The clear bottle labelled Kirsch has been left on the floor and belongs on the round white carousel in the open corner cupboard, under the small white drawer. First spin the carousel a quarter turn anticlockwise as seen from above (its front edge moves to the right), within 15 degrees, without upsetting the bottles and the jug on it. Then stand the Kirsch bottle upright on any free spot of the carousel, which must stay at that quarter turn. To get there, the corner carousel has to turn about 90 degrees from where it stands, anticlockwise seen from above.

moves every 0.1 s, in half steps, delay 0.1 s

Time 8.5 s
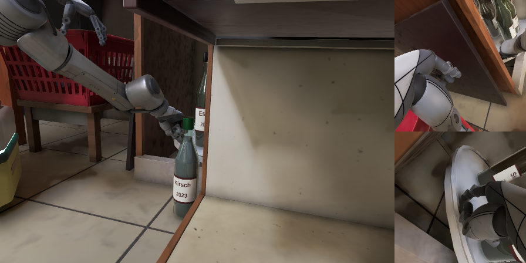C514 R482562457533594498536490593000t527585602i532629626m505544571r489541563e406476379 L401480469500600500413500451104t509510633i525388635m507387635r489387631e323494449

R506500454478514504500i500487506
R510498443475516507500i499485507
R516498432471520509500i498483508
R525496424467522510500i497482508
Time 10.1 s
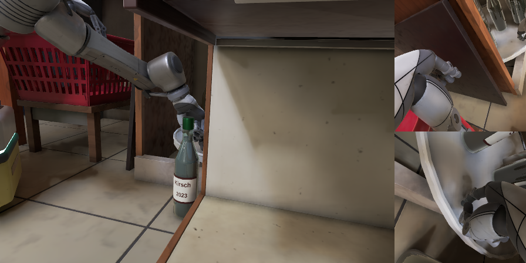C514 R495555429513591460559525577000t527585602i525618631m505544571r489541563e416471373 L401480469500600500413500451104t509510633i525388635m507387635r489387631e323494449

R489498484i507486504
R486474482491500506500i507486503
R486446482496496503500i506492502
R479434510507490497500i501507498
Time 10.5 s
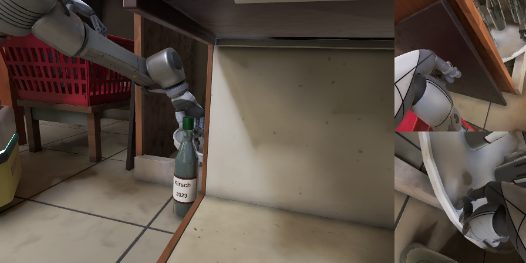C514 R494551426512590458559528576000t527585602i533604635m505544571r489541563e417472369 L401480469500600500413500451104t509510633i525388635m507387635r489387631e323494449

R466448547519486490500i497512497
R460478571524482487500i496513497
R463506574526478489500i498508498
R470522577527476491500
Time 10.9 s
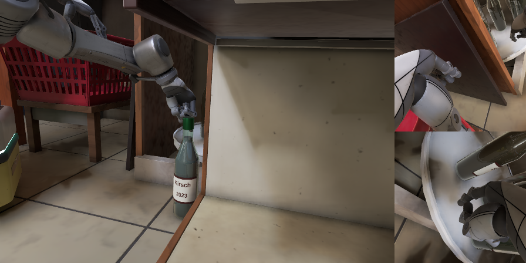C514 R487543438523594474550512586000t527585602i531616632m505544571r489541563e413476361 L401480469500600500413500451104t509510633i525388635m507387635r489387631e323494449

R477528582527474493500
R485538570521476494500
R491556549516484497500
R497564527510492498500
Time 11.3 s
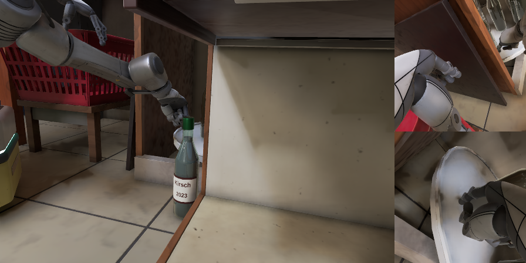C514 R484551454530595494535495594000t527585602i531618631m505544571r489541563e410477367 L401480469500600500413500451104t509510633i525388635m507387635r489387631e323494449

R500558508
R500542500
R498526498
R497522493
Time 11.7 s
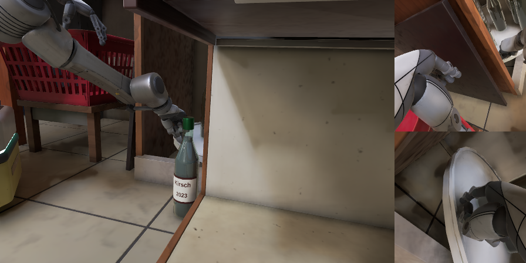C514 R484561457531595499532490594000t527585602i531623629m505544571r489541563e408475378 L401479469500600500413500451104t509510633i525388635m507387635r489387631e323494449

R497516486492504501500i501495502
R500508476488508502500i501493503
R502504467484510501500
R506500454478514502500i500488506
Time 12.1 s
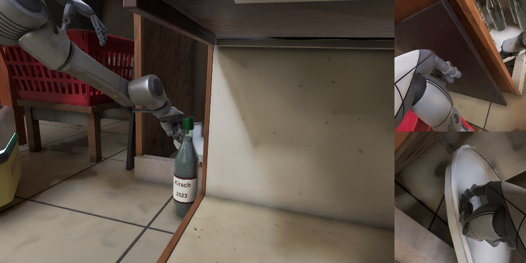C514 R483562455531595497535491593000t527585602i533630625m505544571r489541563e407476377 L401480469500600500413500451104t509510633i525388635m507387635r489387631e323494449

R508498444474518503500i499486507
R514496434471522505500i498483508
R521496425469526508500i497482508
R527496426467526510500i497481508
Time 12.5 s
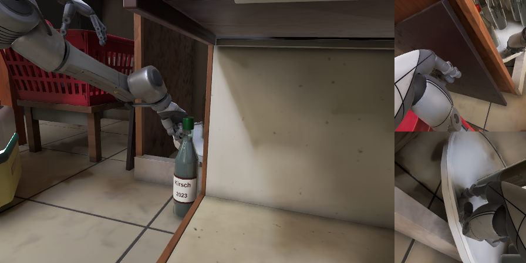C514 R486559442527594479547506588000t527585602i534630626m505544571r489541563e407478371 L401479469500600500413500451104t509510633i525388635m507387635r489387631e323494449

R533498427468526512500i496481508
R535502435468524514500i497480507
R529508446472520515500i497479507
R519512458478516512500i500479506
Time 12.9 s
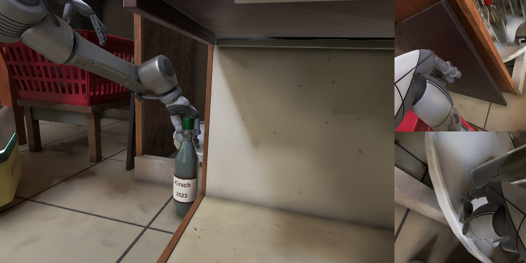C514 R493556431518592464557520579000t527585602i527621630m505544571r489541563e411475371 L401479469500600500413500451104t509510633i525388635m507387635r489387631e323494449

R508514468482510512500i502481505
R500516478485506509500i504483505
Ri505484504
Ri506485504
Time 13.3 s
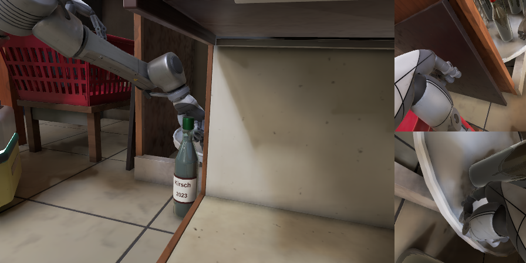C514 R496555428513591460562524575000t527585602i524617632m505544571r489541563e414472375 L401480469500600500413500451104t509510633i525388635m507387635r489387631e323494449

Ri507485504
Ri508486504
R489510484i508486504
R489498484i509486504
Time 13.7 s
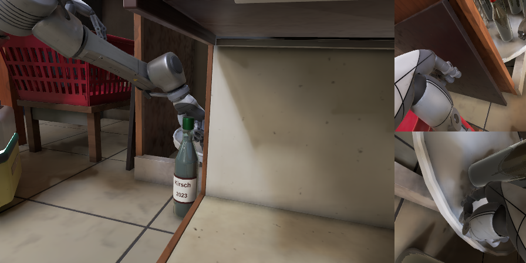C514 R496555428513590459562525575000t527585602i525617632m505544571r489541563e414472375 L401480469500600500413500451104t509510633i525388635m507387635r489387631e323494449

R490476488489498506500i508487503
R488448490490496502500i506488502e508506464
R486436492494494489500i501504499
R478452492496488476500i497511497
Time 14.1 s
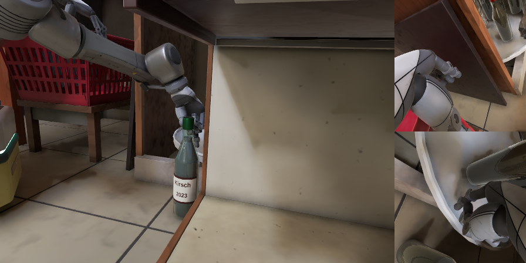C514 R494547426514589456561527575000t527585602i535602635m505544571r489541563e414474369 L401480469500600500413500451104t509510633i525388635m507387635r489387631e323494449

R470472493496486470500i496513497
R467484496496484468500i497511497
R459494498498484468500i499506498
R452504495498484466500
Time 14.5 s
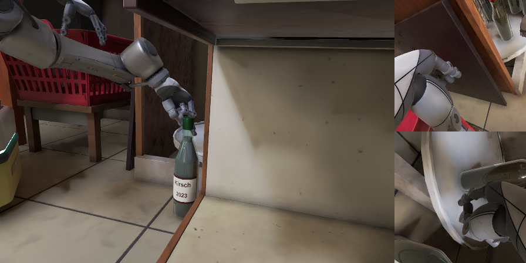C514 R489542425538582457557516581000t527585602i531617632m505544571r489541563e408481357 L401480469500600500413500451104t509510633i525388635m507387635r489387631e324494449

R449512489498484466500
R448520481498484468500
R454526472499484472500
R466526462498486476500
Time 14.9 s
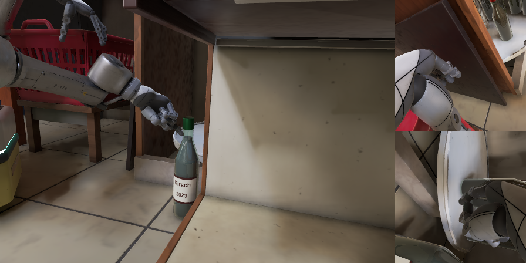C514 R479545422561570462549504587000t527585602i531618631m505544571r489541563e398487347 L401480469500600500413500451104t509510633i525388635m507387635r489387631e324494449

R481522463499490482500
R493516471500494488500
R497508484
hold
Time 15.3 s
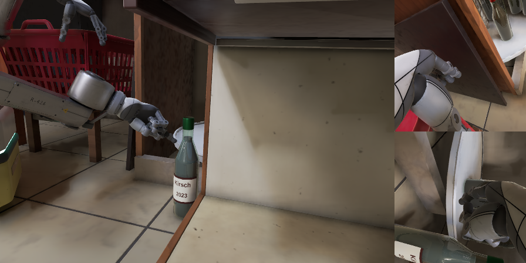C514 R476549416571562466543500590000t527585602i531618631m505544571r489541563e392490338 L401480469500600500413500451104t509510633i525388635m507387635r489387631e323494449

hold
hold
hold
hold
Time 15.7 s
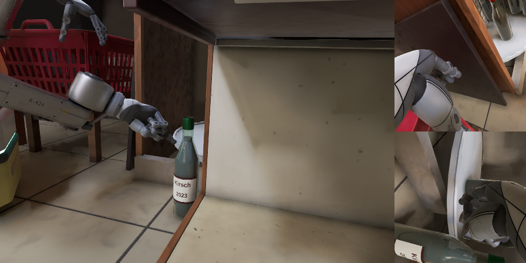C514 R476549416571562466543500590000t527585602i531618631m505544571r489541563e392490337 L401480469500600500413500451104t509510633i525388635m507387635r489387631e323494449

R502494500
hold
hold
hold
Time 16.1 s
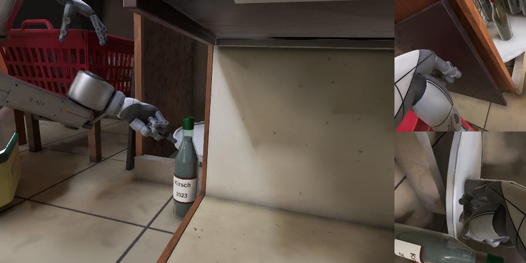C514 R476549416571562466543499590000t527585602i531618631m505544571r489541563e392489337 L401480469500600500413500451104t509510633i525388635m507387635r489387631e323494449

Rt499497503m500499499
Rt496483518i498498502m500498514r500498507
Rt488447534i496496503m500513545r499500533
Rt484419529i495494503m501550561r499526561
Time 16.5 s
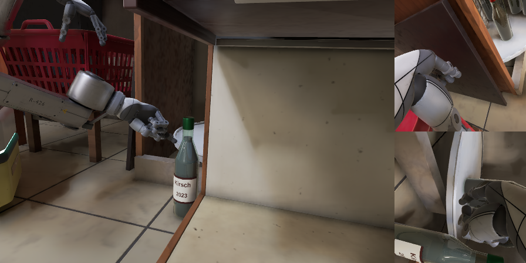C514 R476549415571562466543499590000t523568621i529617633m505541587r489537574e392489337 L401480469500600500413500451104t509510633i525388635m507387635r489387631e323494449

Rt486423513i496495502m501561549r499564559
Rm501550520r500570534
Rt497478496m500526502r501548508
Rm500515500r501520498
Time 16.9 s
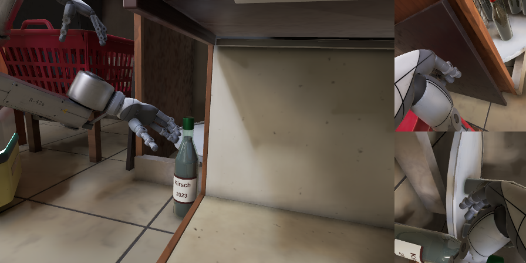C514 R476549415571562466543500590099t509493634i525612635m506604635r488606633e392489337 L401480469500600500413500451104t509510633i525388635m507387635r489387631e323494449

Rr500507499
hold
hold
R507504497t501506501i500494501m500496500r500496500
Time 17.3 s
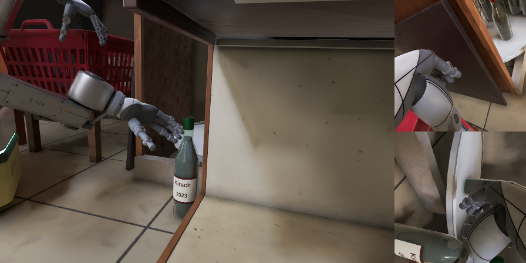C514 R476549416571562466543499590104t509490633i525612635m506613635r489613632e392489337 L401480469500600500413500451104t509510633i525388635m507387635r489387631e323494449

R517512491t501508501i500492501m500495500r500495500
R530524484t501507501m500495500
R541536480t501505500i500495500m500495500r500496500
R547540477t501504500i500496500m500495500r500495500e530486519
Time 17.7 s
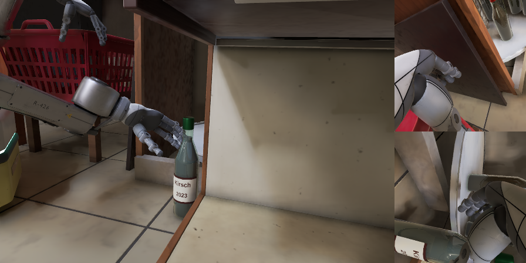C514 R481553413571562466543500590092t510498634i525604636m506608635r489609631e394489338 L401480469500600500413500451104t509510633i525388635m507387635r489387631e323494449

R549538477t501504500i500496500m500495500
R543534478t501505500i500496500m500495500r500495500
R534530484t501505500i500496500m500495500r500495500
R522518490t501505500i500496500m500495500r500495500
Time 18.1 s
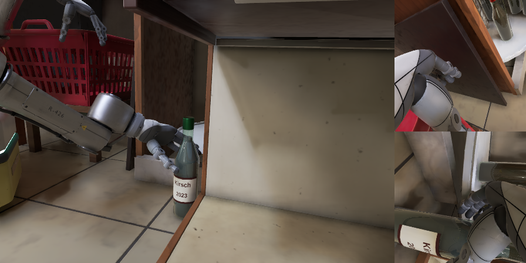C514 R491562408571561466543500590081t511503634i525599636m506601635r489603631e400486343 L401480469500600500413500451104t509510633i525388635m507387635r489387631e323494449

R513510493t501505500i500496500m500495500r500495500
R506502497t501505500i500496500m500495500r500495500
Rt501504500i500496500m500495500r500495500
R500498500t501504500i500496500m500495500r500495500
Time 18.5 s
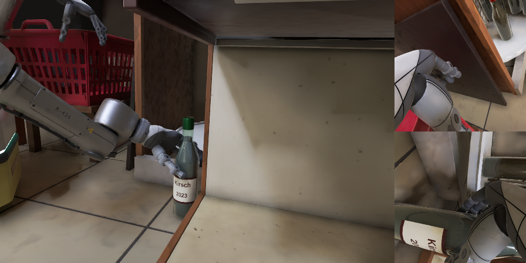C514 R494564407571562466543499590069t512509634i525594636m506595635r489596631e402485345 L401480469500600500413500451104t509510633i525388635m507387635r489387631e323494449

Rt501504500i500495500m500495500r500495500
Rt501504500i500495500m500495500r500495500
Rt500499500i500495500m500495500r500495500
Rt500499500i500495500m501495500r500495500
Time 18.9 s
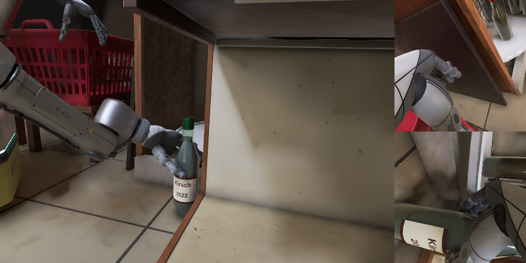C514 R494564407571562466543500590061t512512634i525589636m506589635r489590631e402485345 L401480469500600500413500451104t509510633i525388635m507387635r489387631e323494449

Ri500500499m501495500r500495500
Ri500501500m500495500r500495500
Ri500501500m500495500r500495500
Rt501509500i500495500m500498499r500496500
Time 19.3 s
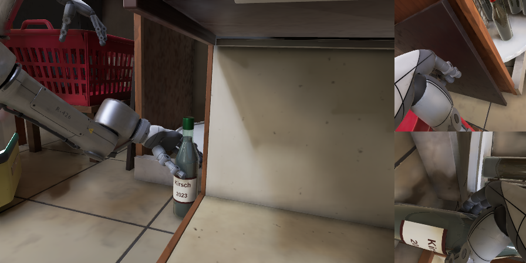C514 R494564407571562466543499590060t512510634i525588635m507584636r489584631e402485345 L401480469500600500413500451104t509510633i525388635m507387635r489387631e323494449

Rt502527497i499485498m500494498
Rt504542491i498477496m500489497
Rt504546487i498475495m499486496
Rt504546486i498472494m499484496r500499500
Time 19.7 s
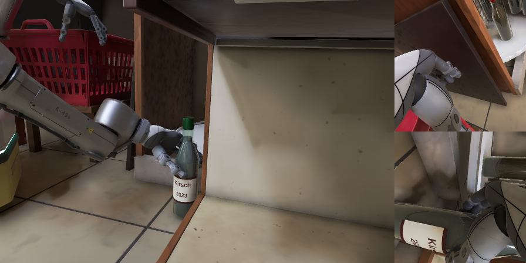C514 R494564407571562466543500590055t513514634i525586635m507583635r489581631e402485345 L401480469500600500413500451104t509510633i525388635m507387635r489387631e323494449

Rt504546486m499483496r500497500
Rt504545486
R498496500t504545486r500493498
R498490500500496500500t504545486r500493498
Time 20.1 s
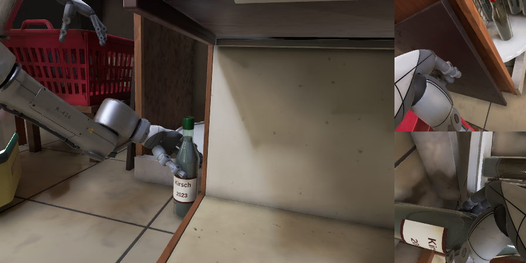C514 R494564407571562466543499590054t513515634i525586635m506583636r489580632e402485345 L401480469500600500413500451104t509510633i525388635m507387635r489387631e323494449

R498480500500492500500t504545486m500483495
R498462502500488498500t504546486
R494442509500482498500t504546486m500484495r500495499
R482422524500474498500t504546485i497471493
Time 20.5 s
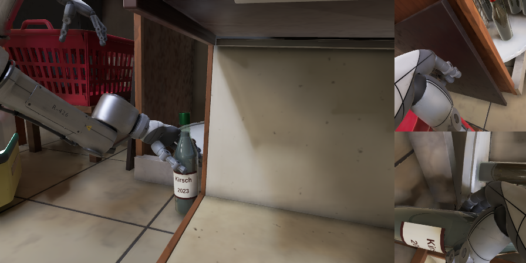C514 R493559408573562472536500593054t513515634i526586635m506582636r489579631e402484340 L401480469500600500413500451104t509510633i525388635m507387635r489387631e323494449

R469414538500470500500t504546485e525474438
R464418549500470500500t504546486e536468455
R465430551500474500500t504546486e536470473
R473446542500482500500t504546486e530478488
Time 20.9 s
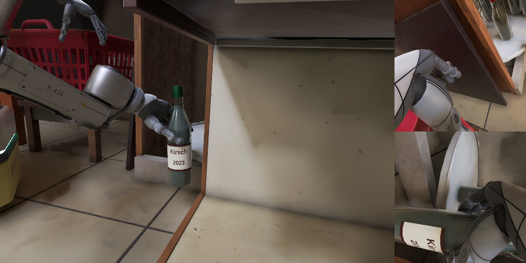C514 R486542418578562490513500599054t513515634i526586635m507582635r489579631e408478327 L401480469500600500413500451104t509510633i525388635m507387635r489387631e323494449

R483464528500490500500t504546486e522484496 L498498500
R492480514t504546486e513492502
R497490505500498500500t504546486e505498503
Rt504546486e502498502
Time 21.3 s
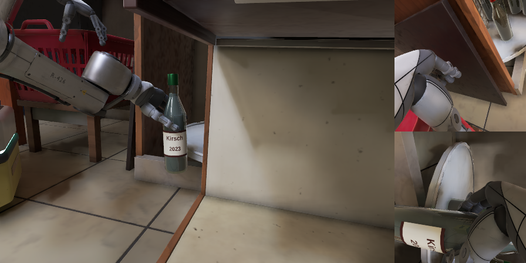C514 R484538422578562493509500600054t513515634i527586635m507582635r489579631e411476326 L401480469500600500413500451104t509510633i525388635m507387635r489387631e323494449

Rt504546486
R500492502t504546486
R499486506500498500500t504546485
R498476513500494500500t503546485
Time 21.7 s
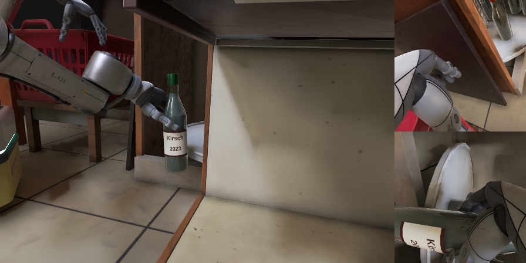C514 R484538422578562494508500600054t513514634i527586635m507582635r489579631e411476326 L401480469500600500413500451104t509510633i525388635m507387635r489387631e323494449

R496458523500486502500t503546485i496471493
R498440535501480504500t503546486
R505430550499478506500t503546486
R514426565499476506500t503546486e580428526
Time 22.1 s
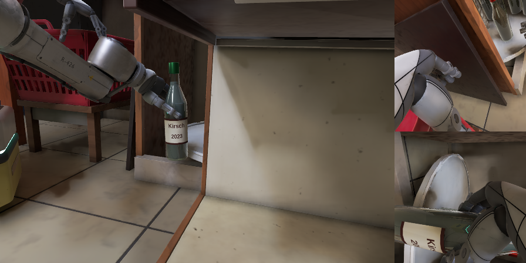C514 R484527430577564504495500600054t513515634i526586635m506582635r489579631e421467326 L401480469500600500413500451104t509510633i525388635m507387635r489387631e323494449

R525438577499476504500t503546486e574432549
R532456586499478504500t503546486e560444570
R538476593501480506500t503546486e545458589
R539494590501482506500t503546486e531470598
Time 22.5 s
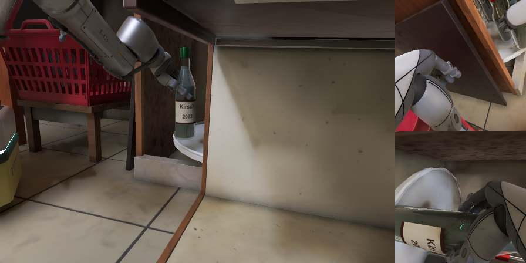C514 R490519447573566515480500598054t513515634i526586635m506582635r489579631e432457335 L401480469500600500413500451104t509510633i525388635m507387635r489387631e323494449

R535512579501482504500t503546486e516484599
R531524566501482504500t503546486
R520532539498486502500t503546485
R507532517500490502500t503546485
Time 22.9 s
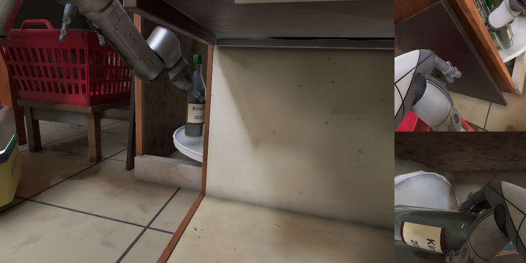C514 R498524463569568525467499594054t513515634i525586635m506582635r489579631e436453356 L401480469500600500413500451104t509510633i525388635m507387635r489387631e323494449

R501528504500494502500t503546486
R498520500t503546486
R498508498t503546486
Rt503546486
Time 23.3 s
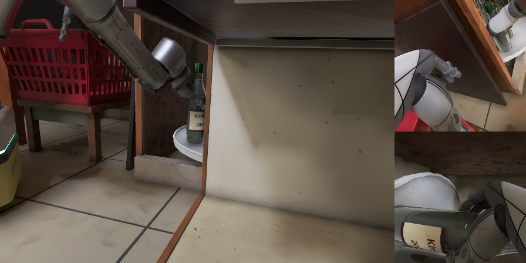C514 R498530465567569528463499593054t513514634i525586635m506582635r489578631e433456363 L401480469500600500413500451104t509510633i525388635m507387635r489387631e323494449

Rt502546486
Rt502546486
R500504500t501537491i498476496m500487497r500497500
Rt500515498i499491499m500495499r500499500
